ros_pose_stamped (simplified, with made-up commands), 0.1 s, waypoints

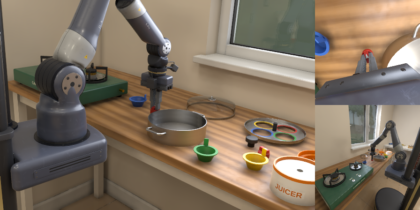R 457 23 899, 0 0 -100, 27 -96 0, 11. Base. Camera -429 -919 1350, 65 68 -33, 74 -67 5
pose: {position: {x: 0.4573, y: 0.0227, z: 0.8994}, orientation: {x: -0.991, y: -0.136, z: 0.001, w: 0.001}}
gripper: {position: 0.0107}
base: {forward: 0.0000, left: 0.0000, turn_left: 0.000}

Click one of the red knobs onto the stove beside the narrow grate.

pose: {position: {x: 0.4406, y: 0.0629, z: 0.9489}, orientation: {x: -0.990, y: -0.141, z: 0.000, w: 0.001}}
gripper: {position: 0.0000}
base: {forward: 0.0001, left: -0.0008, turn_left: 0.000}
